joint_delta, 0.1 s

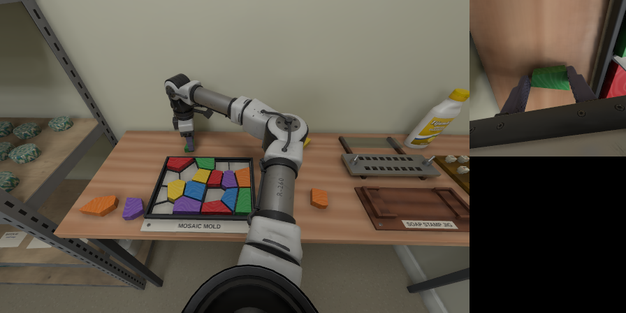R joints 11 96 -89 80 -84 92 -43, 760 289 27, 1 0 -100, -93 -37 -1, 58. Torso joints 611. Base. Camera 250 15 502, 69 13 -71, 19 -98 0

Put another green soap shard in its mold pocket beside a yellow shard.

R500503502499503503500497 B500500500
